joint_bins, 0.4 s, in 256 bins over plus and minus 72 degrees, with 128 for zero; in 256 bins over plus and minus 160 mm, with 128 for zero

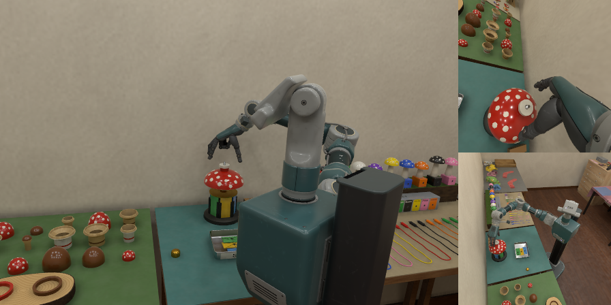R joints 122 64 -108 84 110 -65 -13, 592 -322 248, 1 0 -100, 86 50 0, 96, tips 15 -12 123, 24 105 124, 6 106 125, -10 40 66, -22 39 59. Torso joints 593. Base. Camera -314 581 653, 67 -68 -29, -70 -71 5

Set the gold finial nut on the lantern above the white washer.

125 128 129 145 123 134 139 176 128 143 129 128 114 128 128 113 128 128 128 128 128 128 128 128 128 128 128
